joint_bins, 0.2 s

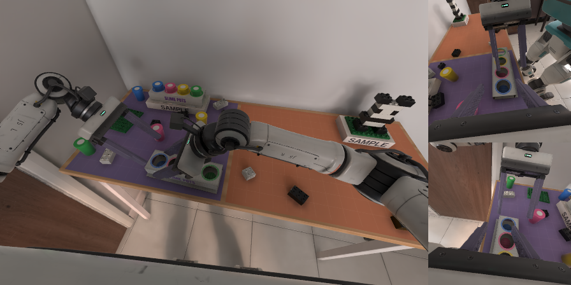R joints 60 14 -76 106 -118 58 2, 382 174 89, 8 70 -71, 99 -11 0, 68. L joints 31 51 -20 93 -79 95 -73, 432 235 88, -8 -70 -71, -99 12 0, 90. Torso joints 300. Base. Camera 145 7 503, 62 6 -78, 10 -100 0

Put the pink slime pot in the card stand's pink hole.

131 123 132 125 118 133 145 136 135 130 132 120 126 120 141 179 128 128 128 128
